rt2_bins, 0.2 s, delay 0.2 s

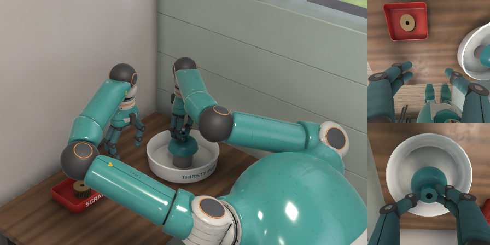R 523 -116 123, 0 0 -100, -21 98 0, 23, tips 0 -21 145, 12 19 146, -12 19 146. L 506 131 194, 0 0 -100, 0 -100 0, 66, tips 0 42 146, 12 -41 147, -12 -41 147. Camera -625 1011 1228, 60 -58 -55, -69 -72 2

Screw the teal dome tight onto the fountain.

0 128 128 128 127 128 45 239 128 128 128 128 128 128 128 128 128 128 128 128 128 128 128 122 128 128 128 128 128 128 128 128 128
